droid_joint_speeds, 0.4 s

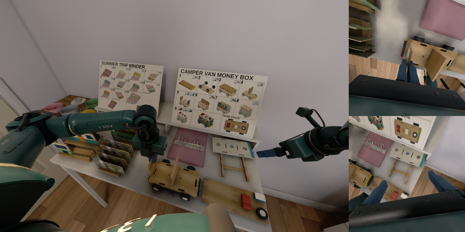R joints 99 69 -105 118 -97 53 14, 474 -236 201, 40 31 -86, 61 -79 -1, 110. L joints 65 51 -76 123 -105 94 72, 358 185 126, -3 0 -100, 3 -100 0, 5. Torso joints 390. Base. Head 16 39. Camera 112 24 570, 75 22 -62, 28 -96 0

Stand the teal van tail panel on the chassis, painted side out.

[0.00, 0.00, 0.00, 0.00, 0.00, 0.00, 0.00, 0.00, -0.01, 0.00, -0.02, 0.01, -0.04, -0.02, -0.01, 1.00, 0.000, 0.000, 0.000, 0.000, 0.00, 0.00]
